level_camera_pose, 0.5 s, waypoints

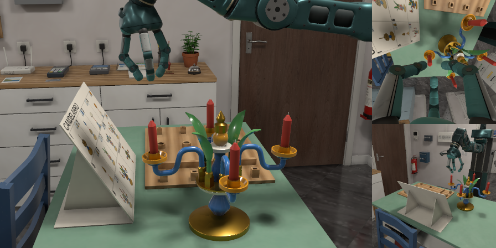R -86 203 952, 14 98 -10, 93 -17 -34, 36, tips 0 -26 152, 23 13 152, -23 13 153. Base. Camera 571, 0 32 95, 100 1 0
R479551488514598490593483466036t500500500i500500500m500500500 B500500500

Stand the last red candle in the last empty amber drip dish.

done
